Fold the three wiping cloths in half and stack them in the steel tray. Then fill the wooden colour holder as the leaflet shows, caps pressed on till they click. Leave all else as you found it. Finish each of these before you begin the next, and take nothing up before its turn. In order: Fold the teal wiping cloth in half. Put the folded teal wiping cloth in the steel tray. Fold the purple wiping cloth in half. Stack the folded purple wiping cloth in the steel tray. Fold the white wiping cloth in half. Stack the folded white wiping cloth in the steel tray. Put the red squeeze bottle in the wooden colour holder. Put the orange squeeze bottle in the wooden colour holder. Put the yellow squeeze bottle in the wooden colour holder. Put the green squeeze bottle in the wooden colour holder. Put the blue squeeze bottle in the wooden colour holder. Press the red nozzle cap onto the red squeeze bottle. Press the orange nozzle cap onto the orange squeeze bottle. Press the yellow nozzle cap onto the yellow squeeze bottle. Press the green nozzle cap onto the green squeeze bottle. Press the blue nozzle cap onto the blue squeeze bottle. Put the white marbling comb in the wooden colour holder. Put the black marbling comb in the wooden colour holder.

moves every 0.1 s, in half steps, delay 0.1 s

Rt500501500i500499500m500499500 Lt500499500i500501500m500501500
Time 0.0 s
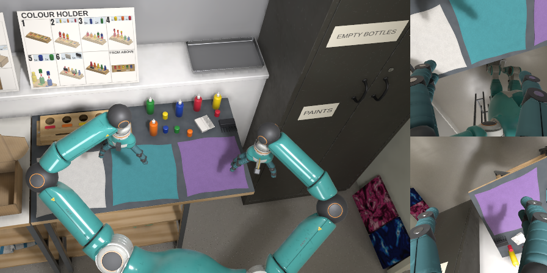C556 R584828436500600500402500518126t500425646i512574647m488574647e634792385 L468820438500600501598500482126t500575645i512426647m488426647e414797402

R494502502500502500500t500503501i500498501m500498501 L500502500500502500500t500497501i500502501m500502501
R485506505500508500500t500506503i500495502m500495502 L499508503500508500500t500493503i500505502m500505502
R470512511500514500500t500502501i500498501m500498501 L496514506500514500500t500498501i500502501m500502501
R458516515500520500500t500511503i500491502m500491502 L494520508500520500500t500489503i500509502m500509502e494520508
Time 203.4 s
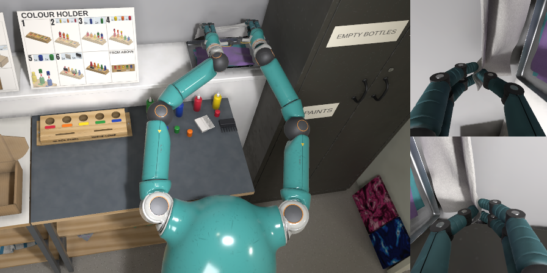C556 R586803595486520597497402520000t500491646i512507647m488505648e622815474 L536803585481520596504598480000t500505647i512492647m488492648e499807475

R492516532511500502500 L494516532509500501500
R496522518504500501500 L497522520
R500526506498500501500 L498526505500500500500
R502522499 L499522498497500499500
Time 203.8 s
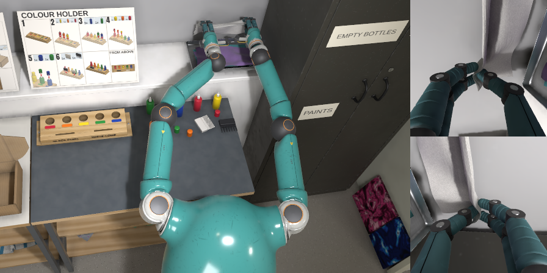C556 R585807602487514598498401514000t500491646i512507647m488505648e611818475 L535807591481514597503599486000t500505647i512492647m488492648e501812476

R501516497497500499500 L499516498
R502510499 L502508499
hold
hold
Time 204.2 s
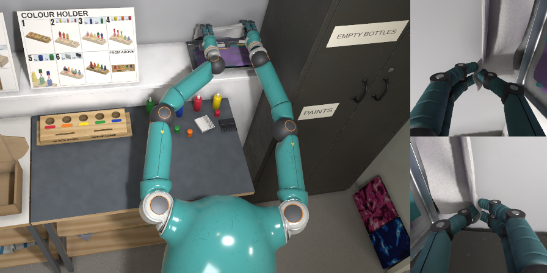C556 R585811602487515598497401515000t500491646i512507647m488505648e613820475 L535811591482515597503599485000t500505647i512492647m488492648e500813477

hold
L500500500
hold
hold
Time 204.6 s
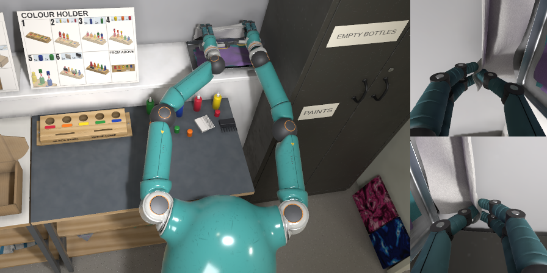C556 R585811602487515598497401515000t500491646i512507647m488505648e613820475 L535811591482515597503599485000t500505647i512492647m488492648e500813477

hold
hold
hold
R500502500498500501500 L500504500498500501500
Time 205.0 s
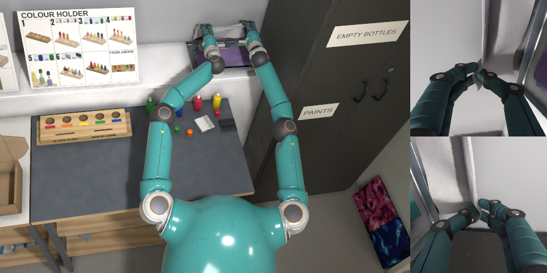C556 R585811602487515598497401515000t500491646i512507647m488505648e613820475 L535811591482515597503599485000t500505647i512492647m488492648e500813477

R499508498 L499508498
R499512498496500499500 L499512498496500499500
R502518499493500498500 L499516498493500498500
R501518496494500500500 L501520497493500498500
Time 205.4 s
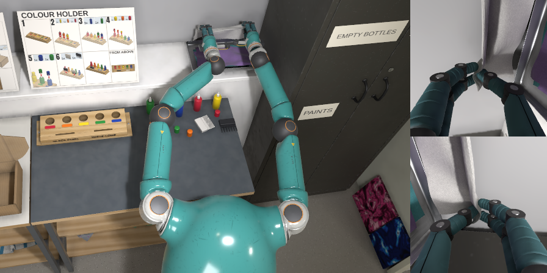C556 R585813602487517598497402517000t500491646i512507647m488505648e614820475 L535812591482517597503599483000t500505647i512492647m488492648e500813477

R501522496494500500500 L501522496493500498500
R502522495493500498500 L502520495493500498500
R502520493490500497500 L502520493491500499500
R503518490489500498500 L500518489489500500500
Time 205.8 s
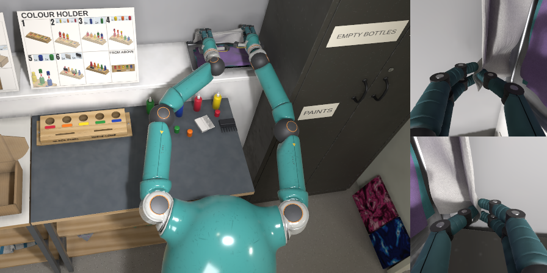C556 R585817601487522597497403522000t500491646i512507647m488505648e616822475 L535817590482522596504597478000t500505647i512492647m488492648e500814477

R501516485487500498500 L501516485487500498500
R504514482485500499500 L502512482486500496500
R504510482485500499500e518486496 L504510482484500497500e497498499
R503508480487500498500 L504510482484500497500e497494497
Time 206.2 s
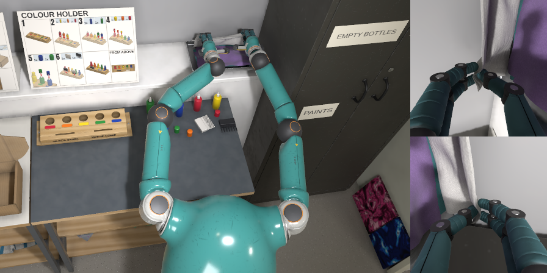C556 R586821598487532594496405532000t500491647i512507647m488505648e619821475 L536821587482532593506595469000t500505647i512492647m488492648e498814477

R505508479486500496500 L503510480486500496500
R503508480484500497500 L503506478487500498500
R503504480485500499500 L503506478487500498500
R505504477487500498500 L503506478487500498500
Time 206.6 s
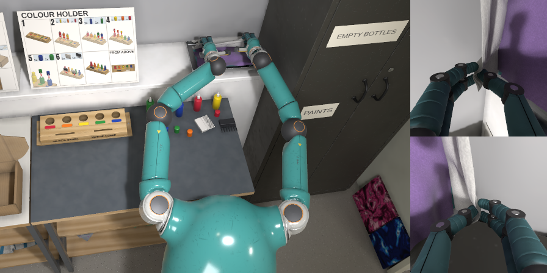C556 R586823593488542590494409542000t500491647i512507647m488505648e622819475 L537823582484542589508591459000t500505647i512492647m488492648e497812476

R505506477487500498500 L505506477487500498500
R503506480487500498500 L503504480487498498500
R502504482489500498500 L503504484489498498500
R502502487493500498500 L502502489491500499500
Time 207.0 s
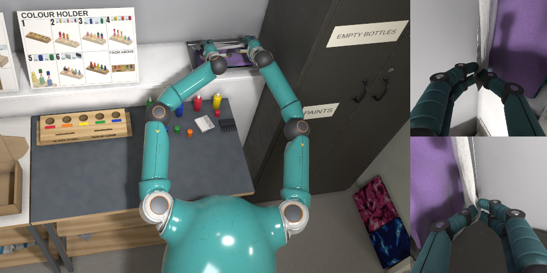C556 R587824588489551585493414551000t500491647i512507647m488505648e624817474 L537824577484551585509586450000t500505647i512492647m488492648e497810476

R504502492496500499500 L501502491
L501500496497500499500
hold
hold
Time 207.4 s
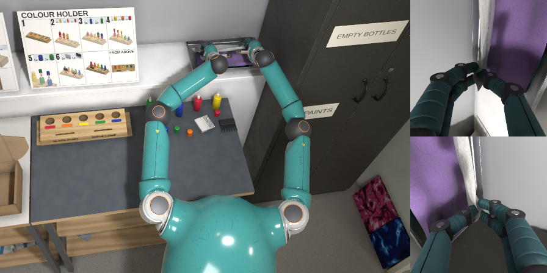C556 R588825586489554583492416554000t500491647i512507647m488505648e625816474 L538825575484555582510584446000t500505647i512492647m488492648e497810476

hold
R499500496498500501500 L501502497
R500502494496500499500 L501502496497500499500
R501504491496500499500 L499504492494500500500
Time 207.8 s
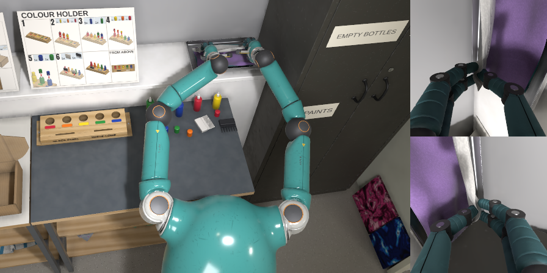C556 R588825586489555583493417555000t500491647i512507647m488505648e625816474 L538825575485555582510584446000t500505647i512492647m488492648e497810476

R502506489493500498500 L500506489491500499500
R504508488491500499500 L504508486491500499500
R504508486489500500500 L503508484491500499500
R504508486489500498500 L503508484490500497500
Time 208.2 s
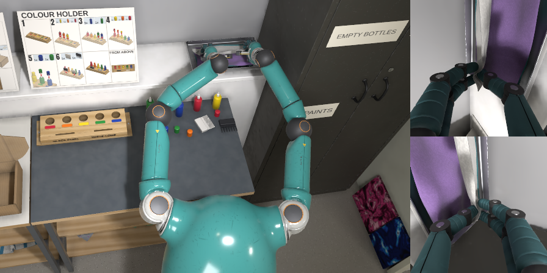C556 R588827583489560579492420559000t500491647i512507647m488505648e626816474 L538827572485560579511580441000t500505647i512492647m488492648e497810476

R504508486489500498500 L504510486489500498500
R502512487489500498500 L502512489489500498500
R502514489489500498500 L502512489489500498500
R501514491491500499500 L499514492489500500500
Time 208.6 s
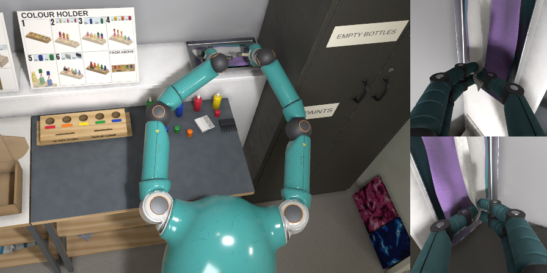C556 R589829580490567574491426566000t500491647i512507647m488505648e625815473 L539829569487567573512575435000t500505647i512492647m488492648e497809476

R502512493491500499500 L500512494491500499500
R502510495 L502508495493500498500
R501504496496500499500 L501506496
R502504499
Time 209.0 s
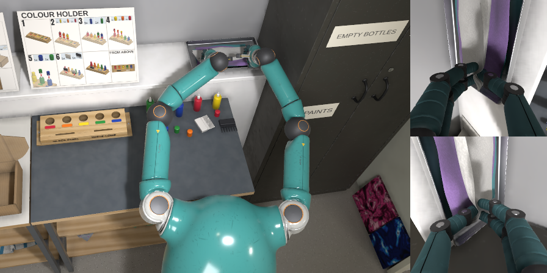C556 R589832578491571570490429570000t500491647i512507647m488505648e624815474 L539831568487571569513570430000t500505647i512492647m488492648e498810476

hold
hold
hold
R501498502t500506497i500496498m500494497 L498498501t500494497i500503498m500506497
R499496503t500498498i500504499m500503498 L499496503t500503498i500497499m500498498
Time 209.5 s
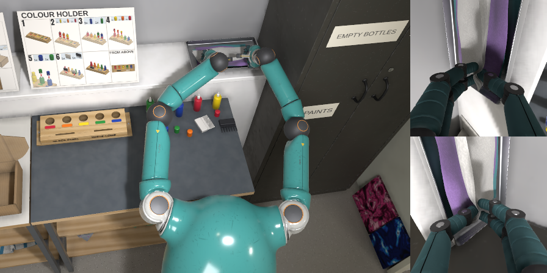C556 R589832578491571569490430571000t500491647i512507647m488505648e623815474 L539832568487571569513570430000t500506647i512492647m488492648e498810476

R499496503t500489499i500512499m500513499 L499496504t500514499i500489500m500489499
R499496504t500486499i500514499m500517499 L501496504t500517499i500487500m500486499
R499496504t500488500i500512500 L501496504t500514500
R499496503t500494500 L499496503
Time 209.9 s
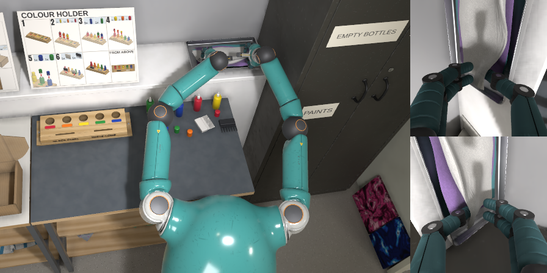C556 R589831579491571569490430571020t500480645i512518646m488517647e621814474 L539831568487571569513570430020t500519645i512482647m488482647e498810476

R501496502 L499496503
R499496503i500501500m500501500 L501496504
R499496504 L501496504
R499496504
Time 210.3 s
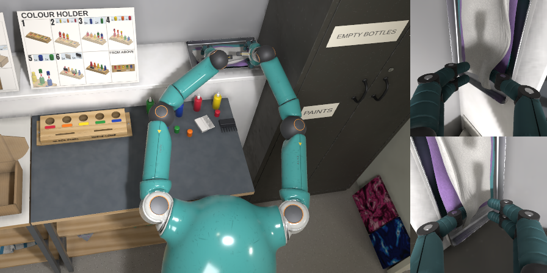C556 R589830580491571569490430571028t500477645i512522647m488522647e620814474 L539830569487571569513570430028t500523645i512478647m488478647e499809476

L499498503
hold
hold
hold
hold
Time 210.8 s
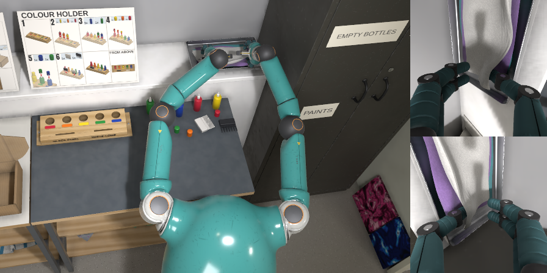C556 R589830580491571569490430571028t500477645i512522647m488522647e618813473 L539830570487571569513570430028t500523645i512478647m488478647e500809476

R501500496 L500500494
R502498489 L502500489
R504498482 L502498482
R504498475 L504498475
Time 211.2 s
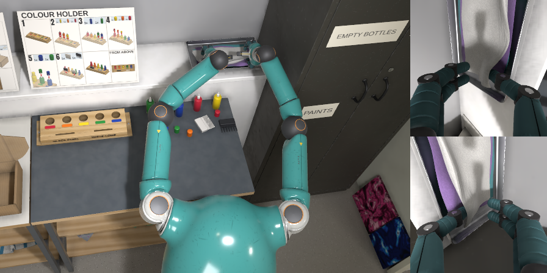C556 R589830579491571569490430571028t500477645i512522647m488522647e621814473 L539830568487571569513570430028t500523645i512478647m488478647e499809476

R505496471 L505496471
R505496466 L506496468498500501500i500499500
R505494465498500501500e541494490 L503494467
R501492466496498499500t500498500i500502500m500502500e531488487 L501492466497500499500t500502500i500498500m500498500
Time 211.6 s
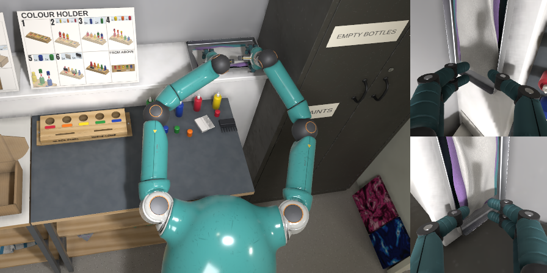C556 R590829572491571570490430571028t500477645i512522647m488522647e631815472 L540829561487571569513570430028t500523645i512478647m488478647e495808475

R495490468496498499500e520488491 L497492467496500499500
R493490468496498499500t500497500i500503500m500503500e515494495 L494490470494498500500t500503500i500498500m500498500
R493490468494498500500 L495490472494500500500
R491490469493498498500t500498500i500503500m500503500 L492488471493500498500t500502500i500497500m500498500
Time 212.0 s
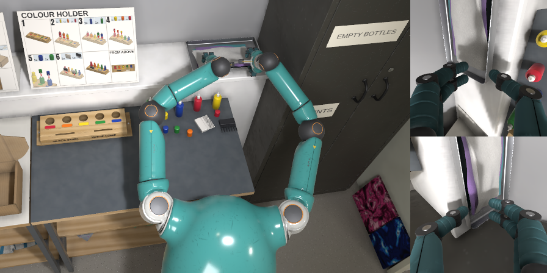C556 R589826565490573567489432572033t500474645i512524647m488524647e636812471 L540826554487573567514568428033t500526645i512476647m488476647e491806474

R489490468493498498500i500502500m500502500 L492488471493500498500i500498500m500498500
R489488468493498498500t500498500i500502500m500502500 L492488471493500498500t500502500i500497500m500497500
R491488467494498500500t500498500 L492488471493500498500t500502500
R491488469494498500500t500497500i500503500m500503500 L492490471494500500500t500503500i500497500m500497500
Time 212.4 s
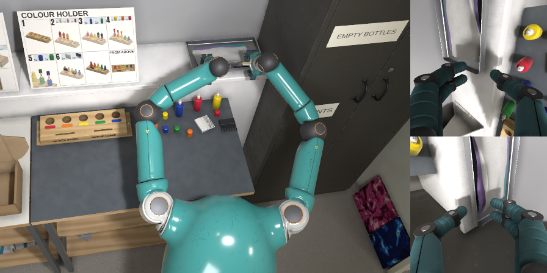C556 R587824558490577564487436576037t500472645i512527647m488527647e637811470 L538824548488577563514564425037t500528645i512473647m488473647e488804473

R491488469493498498500i500502500m500502500 L492490471494500500500i500498500
R489488470493498498500t500498500i500503500m500503500 L493488473494500500500t500502500i500498500m500497500
R490490472494498500500 L493488475494500500500m500498500
R494490477496498499500t500498500 L495490479496500499500t500502500i500499500
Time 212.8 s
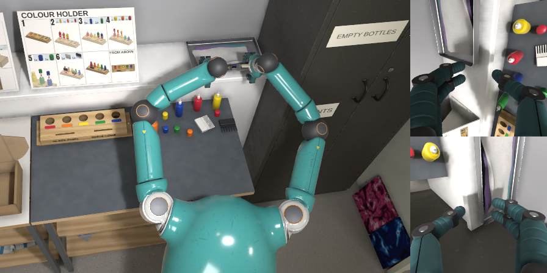C556 R585822551490579560486439578043t500470645i512529647m488529647e638809469 L537821541489579560514561422042t500530645i512471647m488471647e485802471

R496492482497498499500 L496494482t500501500i500499500
R495496487497498499500t500499500 L496496489497498499500
hold
hold
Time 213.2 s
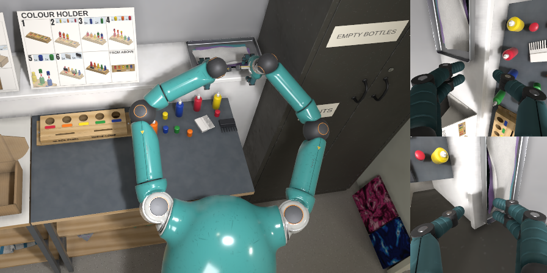C556 R584820547489581558485441579045t500468645i512530647m488530647e638808468 L536820538489581558515559421044t500531645i512470647m488470647e483801470

hold
R502500493498500501500 L501502497501498497500
R505500485 L501506496502494493500t500501500i500499500m500499500
R511498477497500499500e518494492 L500508494503488490500
R515498471495500498500t500499500i500501500m500501500e521490488 L501510491504484488500
